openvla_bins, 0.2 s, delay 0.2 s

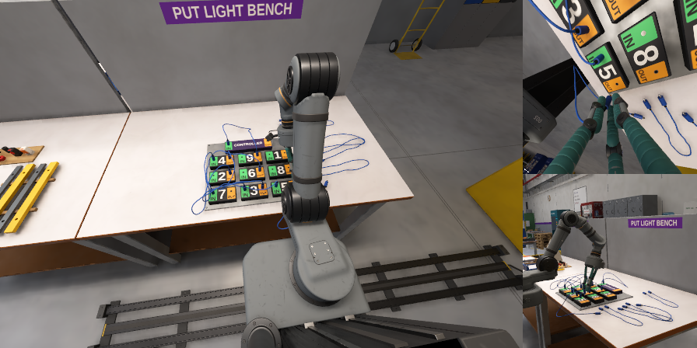R 139 -3 752, 17 84 51, -35 -43 83, 16. Base. Head -8 55. Camera 714, 0 -57 -82

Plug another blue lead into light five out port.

126 133 138 128 128 128 14 128 128 128 128 128
